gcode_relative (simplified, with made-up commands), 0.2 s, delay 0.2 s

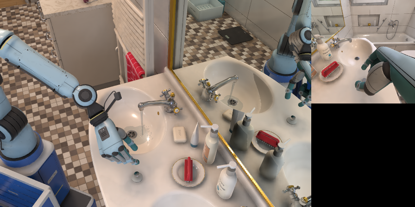R 226 -635 972, 25 -52 -82, -87 -49 5, 24, tips 18 26 147, 18 85 148, 7 52 87, -12 48 78, -26 46 71. Camera -301 -926 1822, 66 26 -71, 38 -93 0

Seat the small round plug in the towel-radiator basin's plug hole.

G91 G1 X-5.1 Y-0.1 Z-11.3 A-0.1 B-0.7 C-0.8 S27.3
M100 (thumb) 0.1 -2.4 0.8
M100 (index) 0.3 3.6 1.1
M100 (middle) -0.2 0.0 0.9
